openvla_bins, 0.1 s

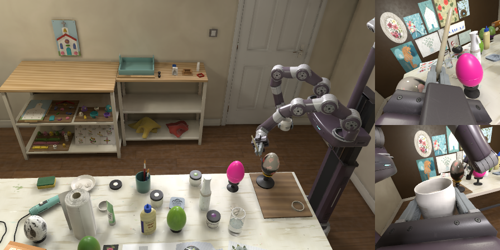R 663 7 2079, -8 61 -79, -100 -9 3, 73. L 412 160 1789, -30 56 -78, -85 21 48, 11. Base. Camera 1407, 5 -80 -59

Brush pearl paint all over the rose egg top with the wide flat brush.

128 128 128 128 128 128 172 132 123 123 130 123 134 0 128 128 128
